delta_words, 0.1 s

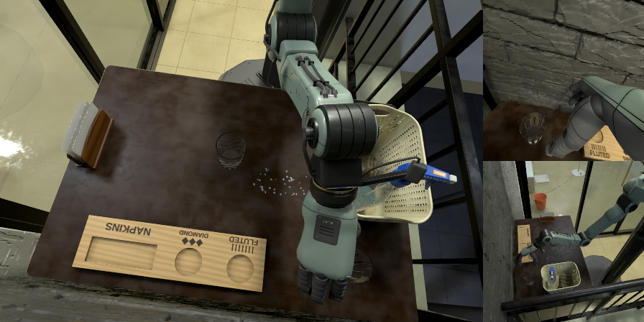R 204 505 9, 35 93 -12, -33 0 -94, 100, tips 19 -3 148, 28 115 150, 5 115 150, -16 116 145. Base. Camera 1401, 6 93 36, 100 -6 0

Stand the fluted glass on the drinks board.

R right 27 up 1 away 5 ccw 1t500500500i500500500m500500500r500500500 B505500488
